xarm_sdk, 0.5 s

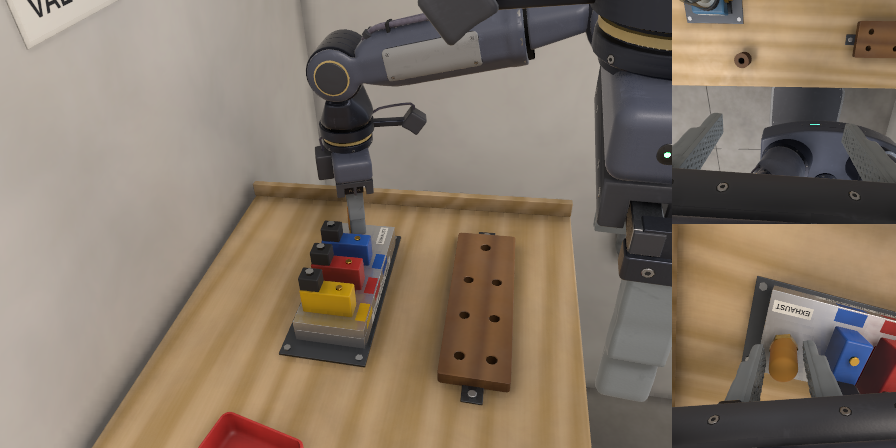R 638 -183 67, 0 0 -100, -40 92 0, 34. L 358 178 329, 0 0 -100, 0 -100 0, 110. Base. Camera 404 423 540, 32 -74 -60, -94 -33 -10
right.set_servo_cartesian([637.6, -183.4, 66.9, -179.8, -0.3, -156.7])
right.set_gripper_position(262)
left.set_servo_cartesian([357.6, 178.5, 328.8, -180.0, 0.1, 0.0])
left.set_gripper_position(850)
base.move(0.0, 0.0, 0.0)

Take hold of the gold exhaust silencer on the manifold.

right.set_servo_cartesian([638.7, -183.0, 68.7, -180.2, 0.0, -111.1])
left.set_servo_cartesian([357.5, 178.3, 328.8, -180.0, 0.1, 0.0])
base.move(-0.1, -0.1, 0.0)
